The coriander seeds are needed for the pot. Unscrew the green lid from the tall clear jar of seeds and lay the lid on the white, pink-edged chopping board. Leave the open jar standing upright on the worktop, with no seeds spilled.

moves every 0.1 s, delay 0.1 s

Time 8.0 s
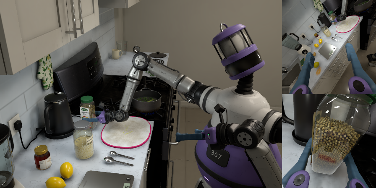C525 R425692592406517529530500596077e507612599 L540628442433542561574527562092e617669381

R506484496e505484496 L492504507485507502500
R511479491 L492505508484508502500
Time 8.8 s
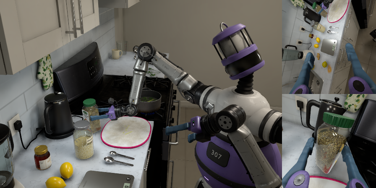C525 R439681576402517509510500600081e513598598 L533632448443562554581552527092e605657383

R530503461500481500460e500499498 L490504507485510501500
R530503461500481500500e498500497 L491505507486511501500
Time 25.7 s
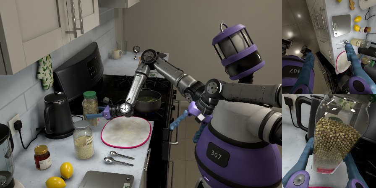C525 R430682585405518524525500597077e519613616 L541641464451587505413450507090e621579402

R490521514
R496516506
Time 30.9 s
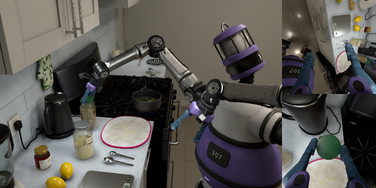C525 R428663590455586523546500589066e524592605 L541641463450587505414450507090e621579402

R500515501500493497500
R500515501500493497500
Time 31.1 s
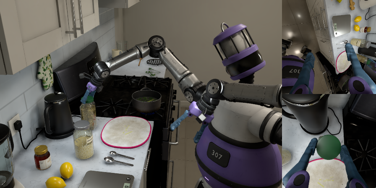C525 R428663590454586521541500591066e525593606 L541641463450587505414450507090e621579402

R500515501499493498500
R500515501500493498500
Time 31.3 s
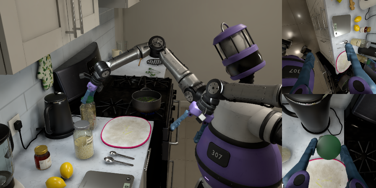C525 R428663590453586519537500593066e525594608 L541641463450587505414450507090e621579402

R500515501500493497500
R500515501499493497500
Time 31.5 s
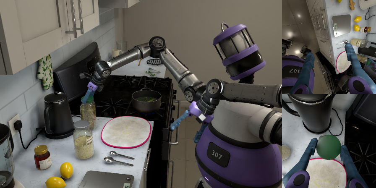C525 R428663590452586517532500595066e526595610 L541641463450587505414450507090e621579402

R500515501500493497500
R500515501500493498500
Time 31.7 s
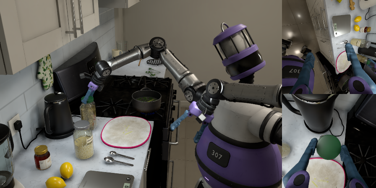C525 R428663590451586514527500596066e527596611 L541641463450587505414450507090e621579402

R500515501500494497500
R500515501500496497500
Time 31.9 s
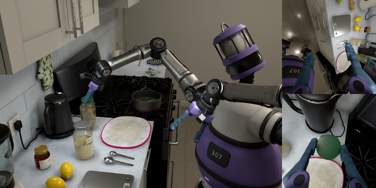C525 R428663590451586511522500597066e527597613 L541641463450587505414450507090e621579402

hold
R500515501
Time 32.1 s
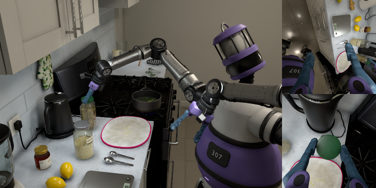C525 R428663590451586510520500598066e527598614 L541641463450587505414450507090e621579402

hold
hold
R500513501500499498500e498500498
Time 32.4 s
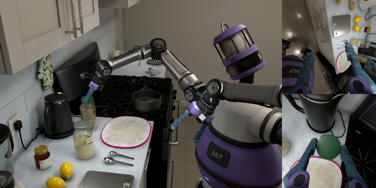C525 R428663590451586510519500598066e528598614 L541641463450587505414450507090e621579402

R500510501e499499498
R500508500500500499500e499501500
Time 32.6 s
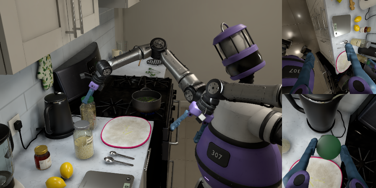C525 R428663590450586510519500598066e528597613 L541641463450587505414450507090e621580402

R500505500
R500504500
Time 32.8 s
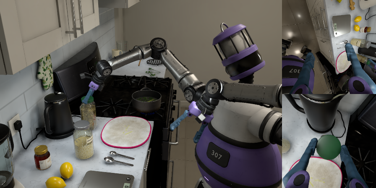C525 R428663590450586510519500598066e528597613 L541641463451587505414450507090e621580402

R500502500
R500501500500501500500
hold
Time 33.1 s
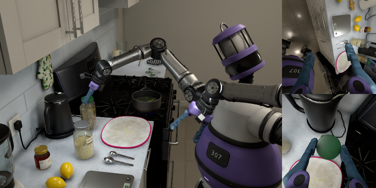C525 R428663590451586510519500598066e528597613 L541641463451587505413450507090e621580402

R500500500
R500499500
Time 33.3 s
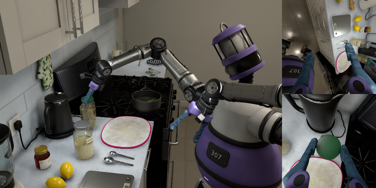C525 R428663590451586510520500598066e528597613 L541641463451587505413450507090e621580402

R500498500
R500496500
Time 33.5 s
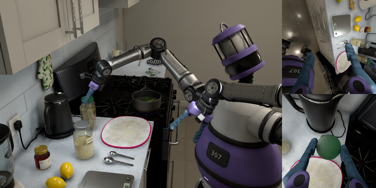C525 R428663590451586510520500598066e528597613 L541641463451587505413450507090e621579402

R500496500
R500495500
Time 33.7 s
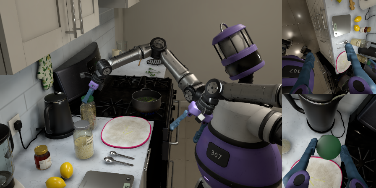C525 R428662590451586510520500598066e528597613 L541641463451587505413450507090e621579402

R500493500
R500491500
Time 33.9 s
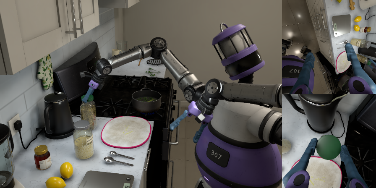C525 R428661590451586510520500598066e528596613 L541641463451587505413450507090e621579402

R500488500
R500486500
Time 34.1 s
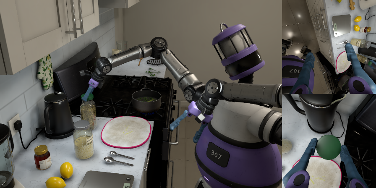C525 R428658590451586510520500598066e529596613 L541641463451587505413450507090e621579402

R500491500
hold
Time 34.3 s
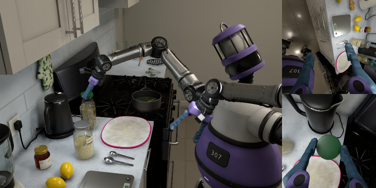C525 R428655590451586510520500598066e529595613 L541641463451587505413450507090e621579402

hold
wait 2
R509500498500502500500e505492498
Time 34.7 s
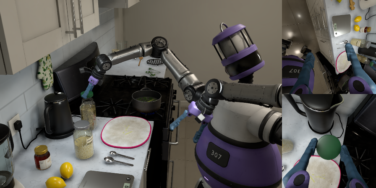C525 R428655590451586510520500598066e529595613 L541641463451587505413450507090e621579402

R518499495500505500500
R526498493500507500500
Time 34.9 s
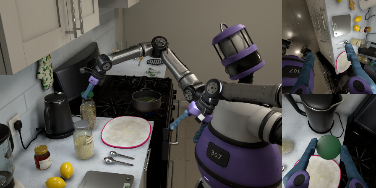C525 R430655590451586511521500598066e531594613 L541641464451587505413450507090e621579402

R533499491500509499500
R539501490500512499500e520484498
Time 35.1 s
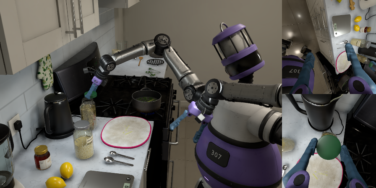C525 R435655588451586513526500597066e534590612 L541641463451587505413450507090e621579402

R544503488500514499500e519490502
R545510488500514499500e514499508
